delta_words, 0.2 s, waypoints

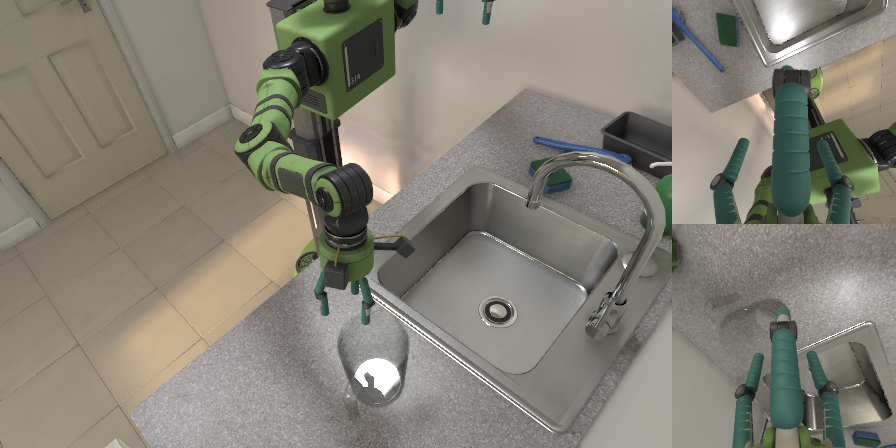R -54 665 444, -7 98 -17, -69 8 72, 67. L 216 409 929, 0 100 0, -66 0 -75, 102. Camera 1757, -8 72 69, 99 11 0

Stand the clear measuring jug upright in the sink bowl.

R down 2 tipaway 0 L right 0
